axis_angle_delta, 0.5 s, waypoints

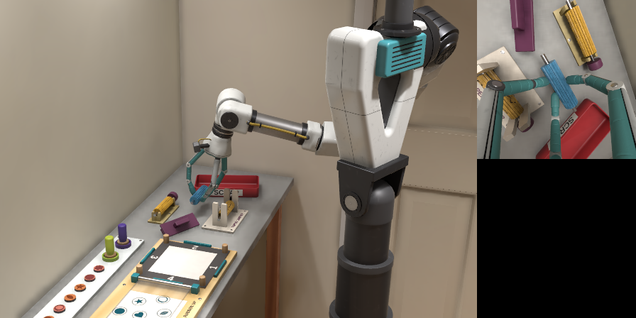R 611 -72 54, 27 14 -95, 82 -54 16, 28, tips 0 -20 198, 20 12 199, -16 6 198. Base. Camera -745 1155 898, 65 -66 -37, -71 -70 1

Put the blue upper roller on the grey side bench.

position: 0.9 0.0 -3.8; rotation: -0.58 0.81 -0.03 1.5; gripper: 3.0; thumb: 0.0 -0.1 0.0; index: 0.1 0.0 0.0; middle: -0.1 0.1 0.0
base: 0.0 0.0 0.0
